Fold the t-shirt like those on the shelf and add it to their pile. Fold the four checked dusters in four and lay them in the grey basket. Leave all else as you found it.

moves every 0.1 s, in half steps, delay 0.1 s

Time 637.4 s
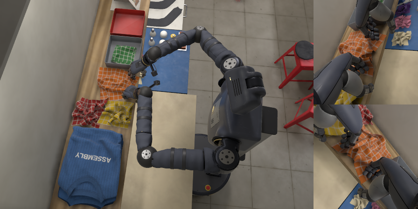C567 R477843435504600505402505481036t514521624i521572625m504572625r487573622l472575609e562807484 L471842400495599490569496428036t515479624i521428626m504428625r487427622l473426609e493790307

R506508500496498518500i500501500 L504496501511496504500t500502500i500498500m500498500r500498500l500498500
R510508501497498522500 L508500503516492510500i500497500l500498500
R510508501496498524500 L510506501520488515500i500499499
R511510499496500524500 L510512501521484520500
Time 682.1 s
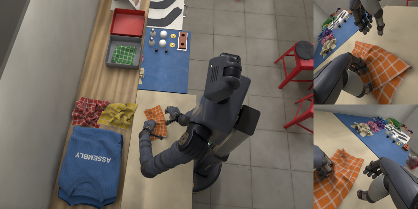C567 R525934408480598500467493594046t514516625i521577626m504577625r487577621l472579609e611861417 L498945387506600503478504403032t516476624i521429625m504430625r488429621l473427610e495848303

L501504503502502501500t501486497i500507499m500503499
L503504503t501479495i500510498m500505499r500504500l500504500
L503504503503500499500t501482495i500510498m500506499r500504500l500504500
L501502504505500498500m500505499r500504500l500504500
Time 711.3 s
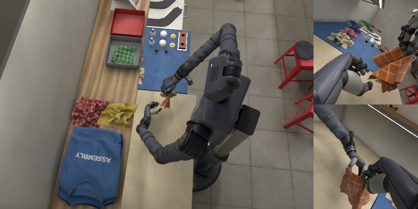C567 R523890431494597476406486468000t516548621i521559626m504557626r488559621l473553609e606812494 L508921421581537546550500413025t515473624i521433625m504434625r487433622l472430609e512858323

L514504507
L514502507
L514502509
L510502508
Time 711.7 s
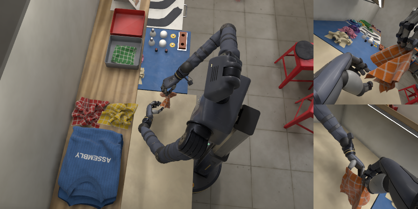C567 R523890431494597476406486468000t516548621i521559626m504557626r488559621l473553609e606812494 L512922423581537546550500413025t515473624i521433625m504434625r487433622l472430609e514859324

L507502504
L504500501
hold
hold
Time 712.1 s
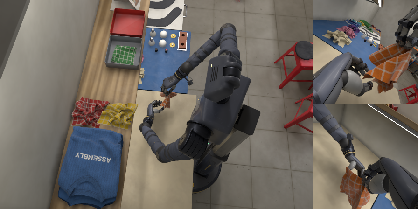C567 R523890431494597476406486468000t516548621i521559626m504557626r488559621l473553609e606812494 L513922424581537546550500413025t515473624i521433625m504434625r487433622l472430609e515859325

Lt500496500i500505500m500504500r500504500l500504500
Lt500495500m500505500r500505500l500505500
Li500506500r500505500l500505500
Lt500496500i500506500m500505500r500505500l500505500
Lt500496500i500506500m500505500r500505500l500505500
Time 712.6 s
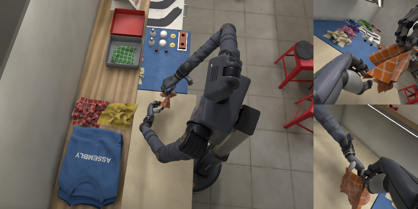C567 R523890431494597476406486468000t516548621i521559626m504557626r488559621l473553609e606812494 L513922424581537546550500413016t515469624i521438626m504438625r487437622l472435609e515859324

Li500506500m500505500r500505500l500505500
L500500500t500496500i500506500m500505500r500505500l500505500
Lt500496500i500506500m500505500r500505500l500505500
Lt500496500m500505500r500505500l500505500
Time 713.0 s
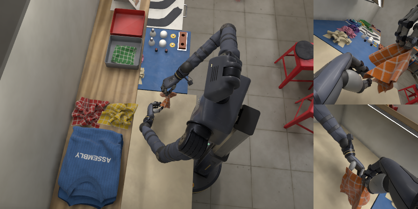C567 R523890431494597476406486468000t516548621i521559626m504557626r488559621l473553609e606812494 L513922424581537546550500413006t515465624i521445626m504444625r487443622l472441609e515859324

Lt500496500i500506499m500505500r500505500l500505500
Lt500496500i500506498m500505500r500506500l500505500
Lt500494500m500506500r500506500l501505500
Lt500494499m500502499l501504500
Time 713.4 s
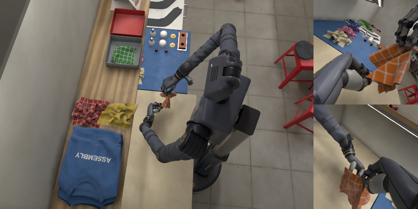C567 R523890431494597476406486468000t516548621i521559626m504557626r488559621l473553609e606812494 L513922424581537546550500413000t515463625i521449626m504449626r487449622l472447609e515859324

Lt501483495i499508497m500505498
Lt502475490i498512495m501507496
Lt503472489i498514494m501508496
hold
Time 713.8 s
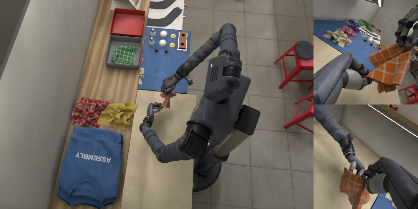C567 R523890431494597476406486468000t516548621i521559626m504557626r488559621l473553609e606812494 L513922424581537546550500413000t514463626i520451625m504451626r487453622l473451609e515859325

hold
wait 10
R500500500500502500500 L494490492499498504500
R500500500500504500500 L486480485500496506500e488498456
R501498498500506500500 L480472478499494508500
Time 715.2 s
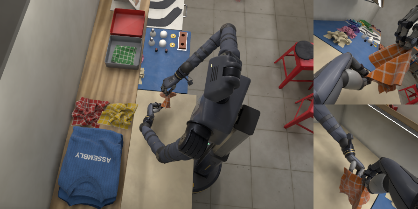C567 R523890432494597476406486469000t516548621i521559626m504557626r488559621l473553609e606812494 L512921423580538546550501413000t513463625i519450625m505452626r487453622l473451609e515859323

R503498499500508500500 L477468475499494510500
R502500501500508500500 L479466474499492510500
R502502501500508500500 L481464475499492510500
R503500499500510500500 L485460476499492510500
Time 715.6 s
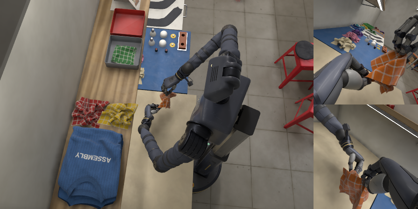C567 R523890431492597476405486474000t516548621i521559626m504557626r488559621l473553609e608814493 L507915418574544550554504416000t513463626i519450625m505452626r487453622l473451609e511858310

R503500499500510500500 L489460477499492510500
R503500499500510500500 L493458477498492512500
R501500498500510500500 L500454477498490512500
R500500500500508500500 L501450479496490511500
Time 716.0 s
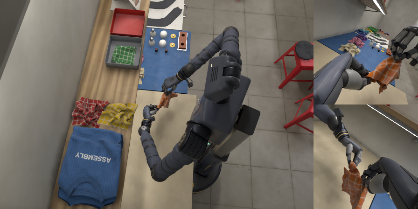C567 R524890431491597477403486481000t516548621i521559626m504557626r488559621l473553609e611816492 L505906413567552554559507420000t513463626i519451625m505452626r487453622l473451609e508854298

R502500501500508500500 L502448482496490511500e421436460
R502500501500508500500 L508450490502492507500e396418488
L505466491501494504500e394412513
R500500500500502500500 L500482487494494504500e420426519
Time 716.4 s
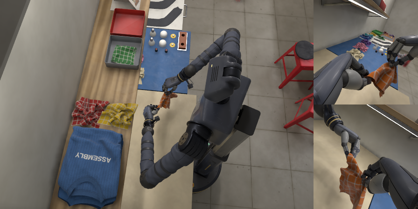C567 R524890431489597477402486487000t516548621i521559626m504557626r488559621l473553609e613817490 L505895410558557558564512424000t513463626i519451625m505452625r487453622l473451609e491841290

R500500500500504500500 L499480489497496503500e447446514
R503500499 L504480489497496503500e463460509
R503500499502504501500 L504472489496496505500e468458508
R502500501502506501500 L505462487495492509500
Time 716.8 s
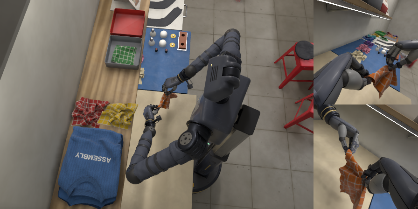C567 R524890431489597477402486489000t516548621i521559626m504557626r488559621l473553609e613818490 L505891407554560559567512427000t513463626i519450625m505452625r487453622l473451609e478827293

R503500499500506500500 L503458484495492509500
Rm500496498 L503466486496494507500
R500500500500502500500 L503478492498496506500
L501490496499498502500
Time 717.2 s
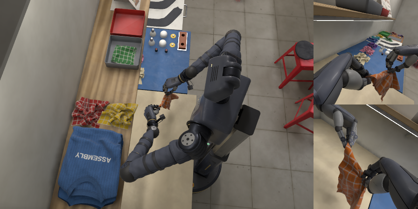C567 R524890431488597478401486493000t516548621i521559626m504557626r488559621l473553609e615819489 L505883404547566559570513430000t513463625i519450625m505452625r487453622l473451609e472818294

hold
hold
hold
hold
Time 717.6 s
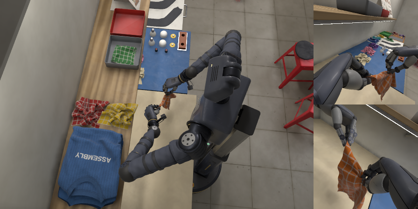C567 R524890431487597478401486493000t516548621i521559626m503557626r488559621l473553609e615819489 L505882404545566560571514431000t513463625i519450625m505452625r487453622l473451609e471817294

hold
hold
hold
hold
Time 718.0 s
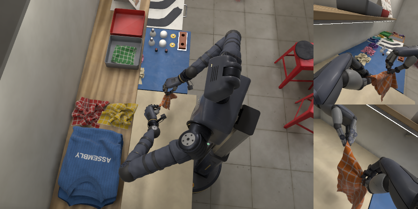C567 R524890431487597478401486493000t516548621i521559626m503557626r488559621l473553609e615819489 L505882404545566560571514431000t513463625i519450625m505452625r487453622l473451609e471817294

hold
hold
hold
hold
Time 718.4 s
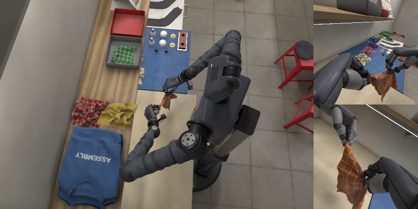C567 R524890431487597478401486493000t516548621i521559626m503557626r488559621l473553609e615819489 L505882404545566560571514431000t513463625i519450625m505452625r487453622l473451609e471817294

hold
hold
hold
B497500505
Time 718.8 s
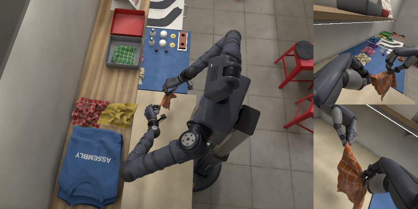C567 R524890431487597478401486493000t516548621i521559626m503557626r488559621l473553609e615819489 L505882404545566560571514431000t513463625i519450625m505452625r487453622l473451609e471817294

B490500518
B480499535
R504498495 B471499546
B466499549
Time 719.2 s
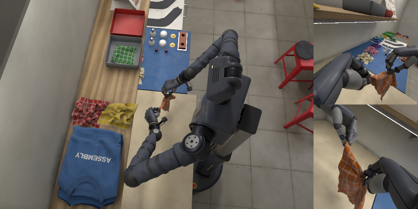C567 R522891426489597477402486486000t516548621i521559626m503557625r488559621l473553609e609819489 L506882397541566562576513436000t513463625i519450625m505452625r487453622l473451609e480817285

B466499549
L502498501 B471499545
L497500503 B479500533
B489501515
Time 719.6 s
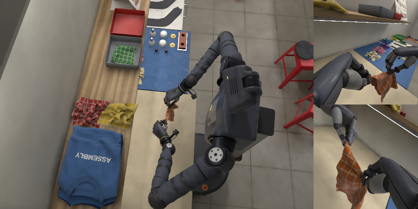C567 R528890409493597476406485470000t515548621i521559626m503557625r488559621l473553609e601819487 L516881377530566569585514449000t513463626i519450625m505452625r487453622l473451609e508817264

Rt501509496i499488495m501495497 L492502504
hold
Rt501508497i499489496m501496498
R502500501t501507497
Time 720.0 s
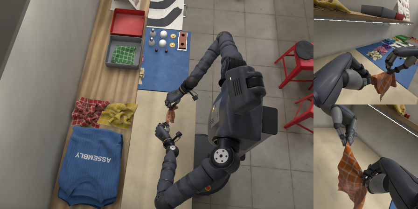C567 R529890407493597476406486468000t516549621i521560626m504557625r488559621l473553609e602819486 L518882376529566569586514451000t513463626i519450625m505452625r487453622l473451609e513817261

R504498499
hold
L500500500
hold
